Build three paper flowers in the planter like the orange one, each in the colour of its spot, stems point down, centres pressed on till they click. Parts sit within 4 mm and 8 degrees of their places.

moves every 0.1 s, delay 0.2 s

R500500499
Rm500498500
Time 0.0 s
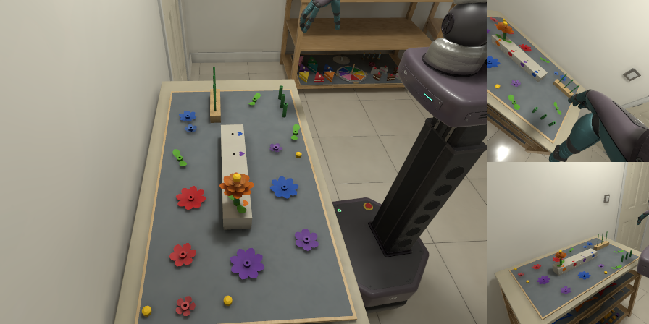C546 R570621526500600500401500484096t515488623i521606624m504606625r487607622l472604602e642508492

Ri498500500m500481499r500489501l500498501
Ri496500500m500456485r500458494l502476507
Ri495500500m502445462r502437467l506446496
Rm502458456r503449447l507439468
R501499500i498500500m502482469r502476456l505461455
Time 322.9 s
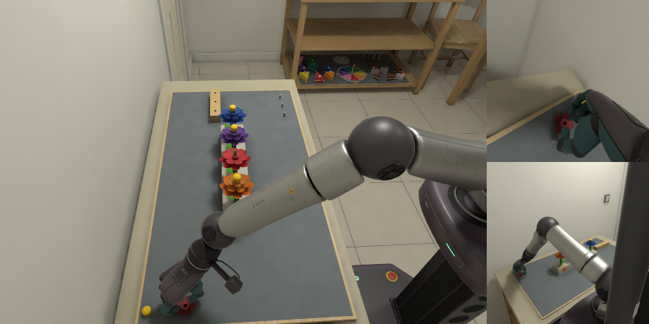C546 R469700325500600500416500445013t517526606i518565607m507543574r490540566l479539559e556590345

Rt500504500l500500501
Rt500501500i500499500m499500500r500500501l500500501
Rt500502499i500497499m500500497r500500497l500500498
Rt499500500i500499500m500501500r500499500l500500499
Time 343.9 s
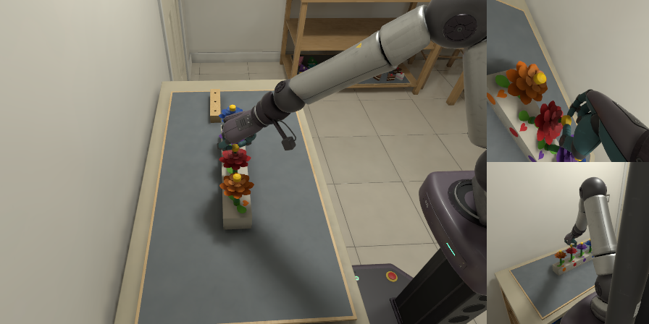C546 R498660418487591539405500468007t517531607i518562608m507545563r490543556l478542551e586551379

R501505500
R501506500
R501506500
hold
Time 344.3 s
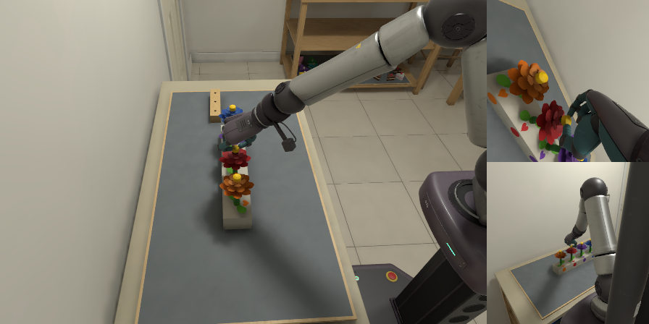C546 R498662418487591539405500468007t517531607i518562608m507545563r490543556l478542551e586552380

hold
hold
Rt501504498i501494498
Rt500502499i500498499
Rt500499500i500501500
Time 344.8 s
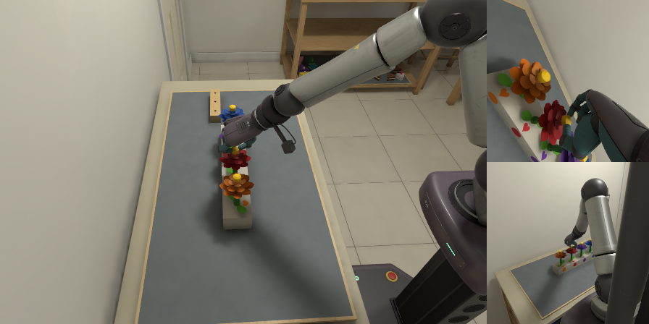C546 R498663418487591539405500468007t517531607i518562608m507545563r490543556l478542551e586552381

Rt500497500i500503500
Rt500495501i500504500
Rt500497500
Rm500499503r500499502l501499502
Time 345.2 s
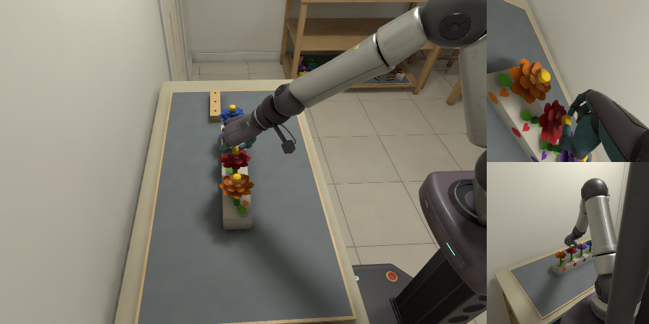C546 R498663418487591539405500468010t517529607i518564608m507545563r490543556l478542551e586552381

Rm500499506r500497504l500499503
Rr500498507l501498506
Rm500500506r500500504l500500504
R501499500m500500506r500500503l500500502
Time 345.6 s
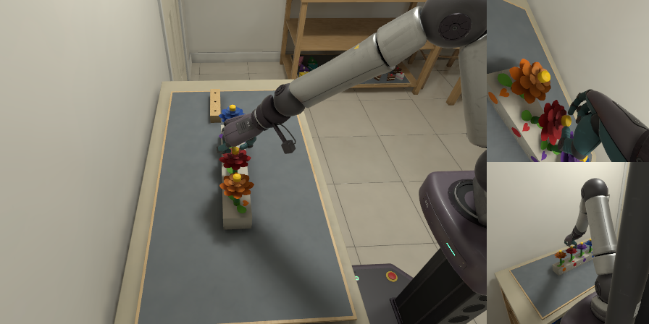C546 R498663418487591539405500468013t517527607i518567608m507544567r490541559l478541553e586552381

R500498500498500500500r500500502l500500502
R500497500495500499500
R500495500491500497500r500500502
R501492501487500496500r500500502l501500501
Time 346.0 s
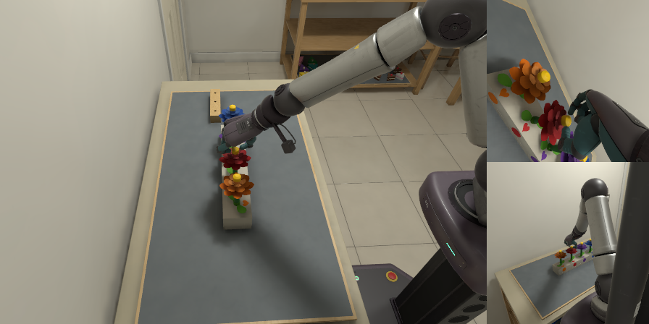C546 R498662418487592538405500468013t517527607i518567608m507544574r490541563l478540557e585552381

R500490501484500495500l501500501
R501489501482500494500
R501490502483500494500l500500501
R501491502484500494500l500499501
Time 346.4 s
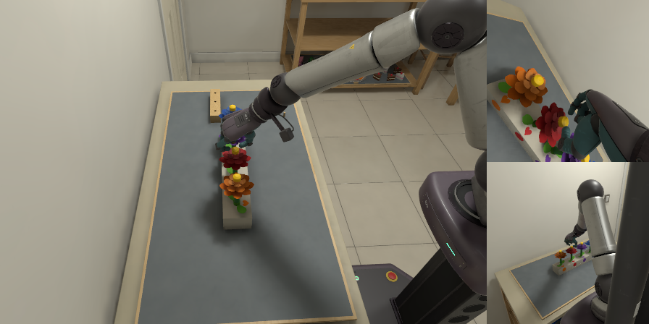C546 R497660418492597522405499468013t517527607i518567608m507544574r490541565l479540558e582554378

R501493502488500496500
R501495500491500497500
hold
hold
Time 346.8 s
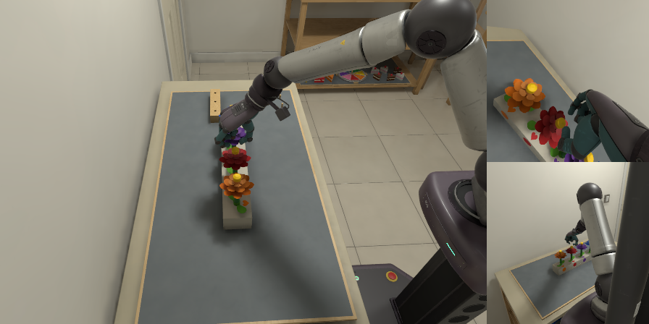C546 R498657418499600504405500468013t517527607i518567608m507544574r490541566l478539559e580557381

R501499500499500500500
hold
hold
hold
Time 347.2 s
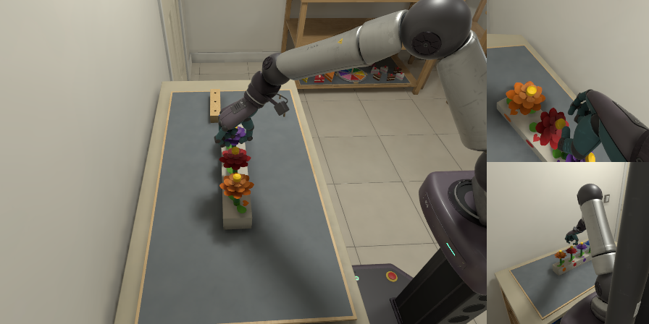C546 R498657417500600501405500468013t517527607i518567608m507544574r490541566l478539560e579557381

R501501500t501505500i501494500
R501502500
R501503500i500494500
R501503500t500502500i500494500
R502503500i500494500
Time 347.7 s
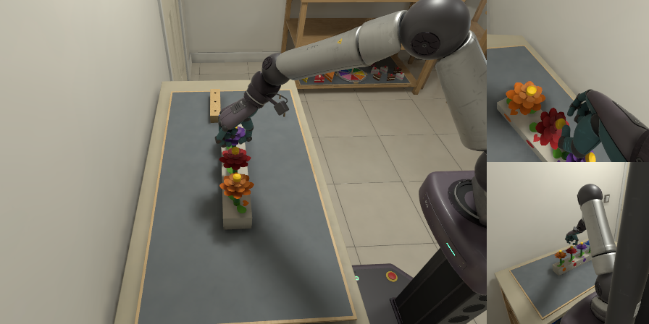C546 R498657417500600500405500468008t517530607i518562608m507544574r490541566l478539560e579557382

R502503500t500502500i501494500
R501503500t500503499i501494499
R501503499t500504499
R501503499t500504500
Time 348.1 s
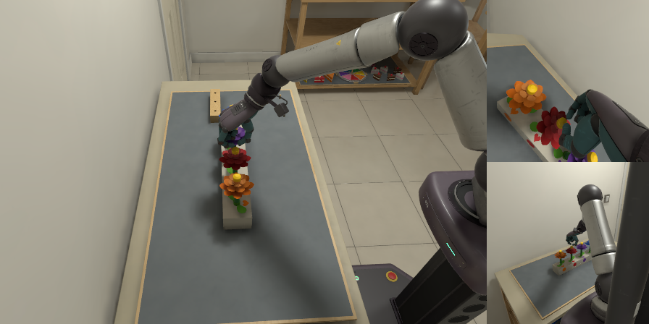C546 R498659418500600500405500468002t518533607i519555609m507544574r490541566l478539560e579558382

R501503500t500504500
R501504500t500503500
R500505500t500504500
R500506499t500504500e499503505
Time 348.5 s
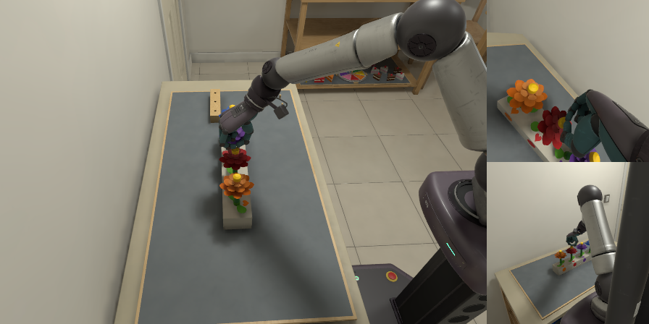C546 R498660418500600500405500468000t518538606i519552608m507544574r490541566l478539560e578559382

R501508500t500504500
R501511500t500501499i500498499
R502513500t501504498i501495498m500500497r500500498l501501498
R502515500t501506497i501493497r500500497
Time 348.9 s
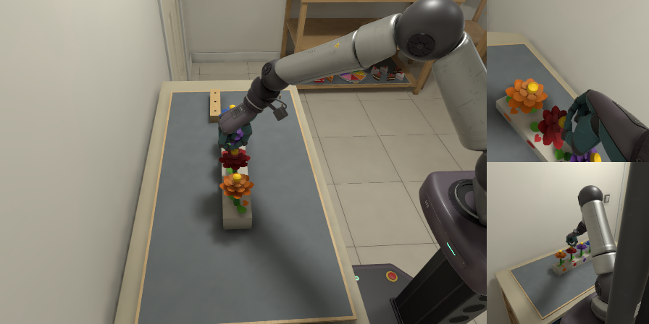C546 R497661418499600500405499469000t517541606i519552607m507544574r490541566l478539559e578559384

R503516500m500500497l501501497
Rm500500497r500500497
Rm500500497r500500497l500500498
Rm500500497l500500498
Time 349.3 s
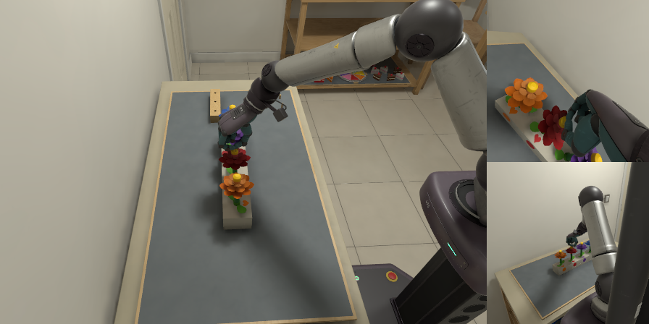C546 R497662418499600500405499468000t517540604i520551605m507544571r490541563l479540557e578560384

Rm500500497r500500497l500500498
hold
R503513500t501506499i501494499m500500498l500500498
R503509500t500499505i499502506m499500501r500500501l501500500
R503504499t497484514i496521515m499501503r500500504l500500503
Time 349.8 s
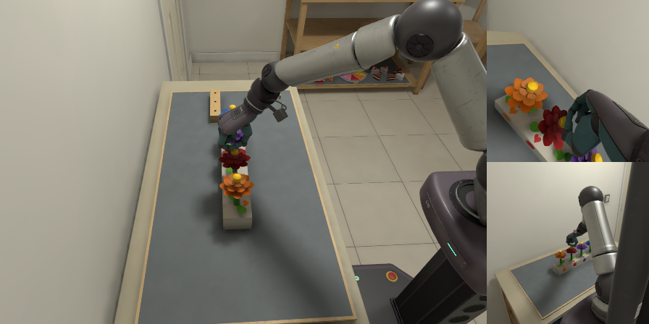C546 R497662418498600500405499468000t517540604i520551605m507544566r490541559l479540554e578560384

R503499499t496472516i496532516m500499508l500499503
R503497499t498465514i496536513m500498505
R502498499t498462509i498529505m500499505r500500502l500500502
R502496500t498463505i499510501r500500502
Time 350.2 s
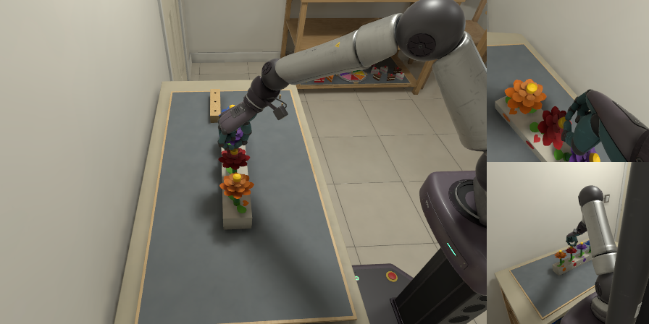C546 R497659417499600500405499468011t516532613i516573620m506544571r490540563l478539556e579558383

R503484500t499483501r500500502
R507470498t500502500i500498500r500500502l501500502
R517462493t501509500
R526459489t501508500
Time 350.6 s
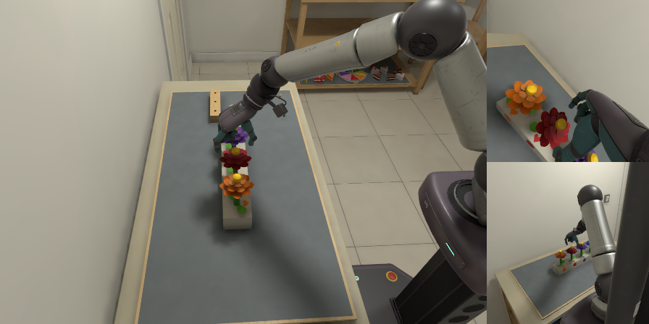C546 R498656417500600500405500468055t514496621i515589622m506543574r490540565l478540558e581556381

R536460485
R543466482e542469483
R544475483
R539482484
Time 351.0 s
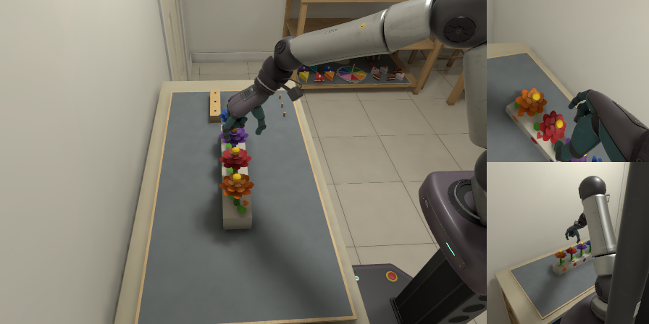C546 R505644414499600501405500468045t515505621i515588622m506543574r490540566l479539559e589548376

R529489488
R521493491499500499500t499500500
R513497495t500500501
hold
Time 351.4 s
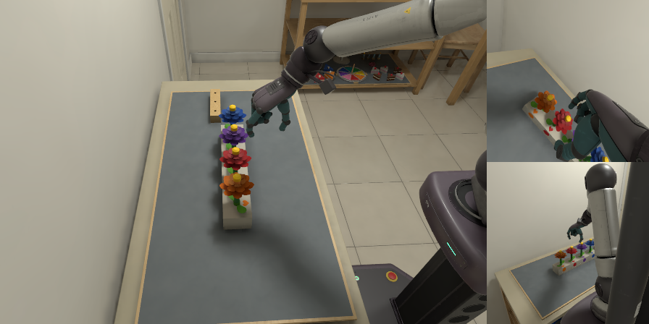C546 R520636408499600500405499469045t515506621i515588622m506543574r490540566l479539559e604539370

hold
Rt499500499
Rt499500499
Rt500500499
